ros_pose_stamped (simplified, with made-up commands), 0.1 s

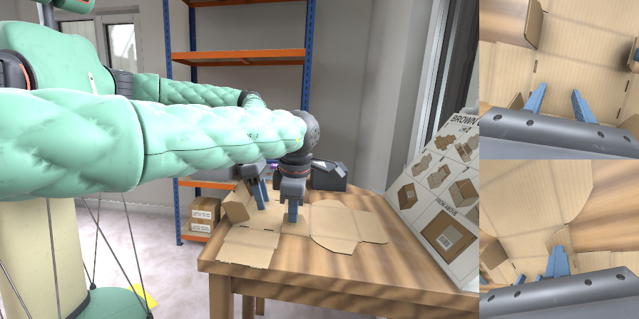R 787 -92 837, 1 24 -97, -4 -97 -24, 0. L 698 25 817, 27 -1 -96, -3 -100 0, 49. Base. Camera 802 -664 1110, -24 94 -24, 97 25 1
right_pose: {position: {x: 0.7865, y: -0.0923, z: 0.8374}, orientation: {x: -0.992, y: 0.019, z: -0.003, w: 0.121}}
right_gripper: {position: 0.0000}
left_pose: {position: {x: 0.6980, y: 0.0254, z: 0.8168}, orientation: {x: 0.991, y: -0.016, z: 0.134, w: 0.002}}
left_gripper: {position: 0.0494}
base: {forward: 0.0000, left: 0.0000, turn_left: 0.000}

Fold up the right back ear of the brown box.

right_pose: {position: {x: 0.7854, y: -0.1158, z: 0.8500}, orientation: {x: -0.992, y: 0.019, z: -0.003, w: 0.122}}
right_gripper: {position: 0.0007}
left_pose: {position: {x: 0.6979, y: 0.0251, z: 0.8086}, orientation: {x: 0.991, y: -0.020, z: 0.133, w: 0.002}}
left_gripper: {position: 0.0499}
